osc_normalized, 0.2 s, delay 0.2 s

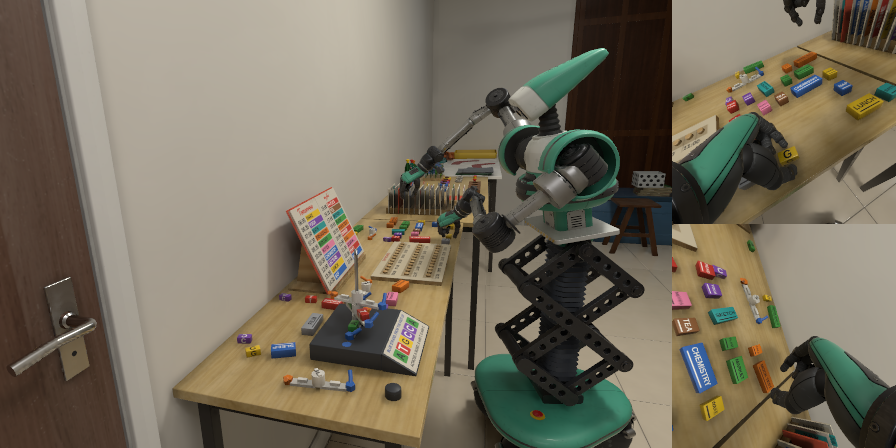R 463 -492 136, 11 -32 -94, 95 30 1, 16, tips 15 25 124, 16 69 125, 6 43 74, -10 40 66, -21 39 59. L 320 -258 18, -14 -34 -93, -92 40 0, 17, tips 15 -25 125, 15 -69 125, 6 -44 74, -10 -40 66, -21 -39 60. Base. Camera 647 1451 519, 7 -97 -25, -100 -7 -4

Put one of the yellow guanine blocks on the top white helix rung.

[0.000, 0.000, 0.000, 0.000, 0.000, 0.000, 0.66, 0.000, 0.000, 0.000, 0.000, 0.000, 0.000, 0.000, 0.000, 0.000, 0.000, 0.000, 0.000, 0.000, 0.000, 0.000, 0.000, 0.000, -0.006, 0.000, 0.000, 0.000, 0.85, 0.000, -0.007, 0.000, 0.000, 0.000, 0.000, 0.000, 0.000, 0.000, 0.000, 0.000, 0.000, 0.000, 0.000, 0.000, 0.000, 0.000, 0.000]
